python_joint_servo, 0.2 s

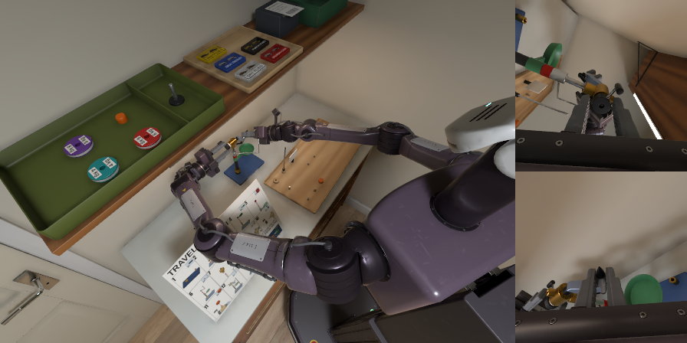R joints 67 5 -81 52 -10 -5 -63, 735 163 217, 64 68 -35, 29 -64 -71, 12. L joints 59 44 -68 41 -24 70 -23, 687 274 233, 42 -91 0, 31 14 94, 31. Torso joints 835. Base. Camera 15 390 988, 55 -20 -81, -41 -91 -5
right.servo_j([1.161, 0.085, -1.411, 0.912, -0.180, -0.085, -1.097])
right.gripper.move(0.012)
left.servo_j([1.021, 0.770, -1.182, 0.723, -0.410, 1.214, -0.401])
left.gripper.move(0.031)
torso.move(0.835)
base.move(0.000, 0.000, 0.000)

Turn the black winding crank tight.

right.servo_j([1.160, 0.086, -1.410, 0.913, -0.179, -0.085, -1.096])
right.gripper.move(0.000)
left.servo_j([1.028, 0.762, -1.187, 0.721, -0.409, 1.204, -0.400])
